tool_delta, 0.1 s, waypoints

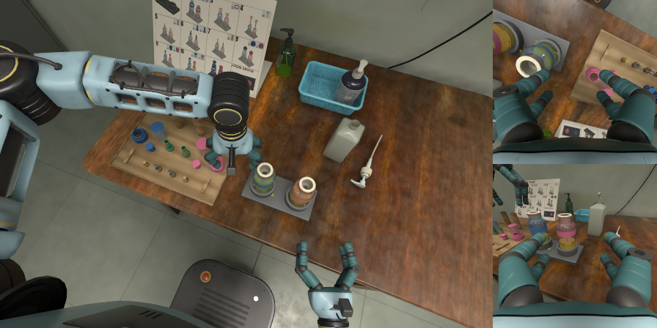R 179 579 52, 2 7 100, 100 1 -3, 81, tips 18 -49 131, 19 49 131, -19 49 131, -19 -49 131. L -25 538 258, 0 100 0, -100 0 0, 66, tips 19 41 127, 19 -42 127, -19 -43 128, -19 43 128. Base. Camera 711, 1 91 41, 100 -1 0

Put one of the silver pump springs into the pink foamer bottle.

R500500500500499500500t500500500i500500500m500500500r500500500 L475624541499501527463t500483483i500518482m500518482r500481482 B500500500
